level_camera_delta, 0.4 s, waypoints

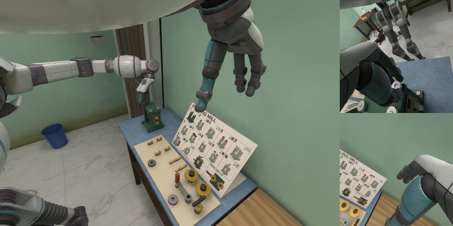R 121 155 302, 0 100 0, 83 0 55, 119, tips 21 -14 152, 30 130 154, 6 130 155. L -189 532 941, 0 100 -1, 46 1 89, 16, tips 21 -38 154, 34 -73 155, 9 -77 155. Camera 721, -1 56 83, 100 1 0

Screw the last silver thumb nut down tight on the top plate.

R500500500t500500500 L500500501500500500505t500502500i500498500m500498500
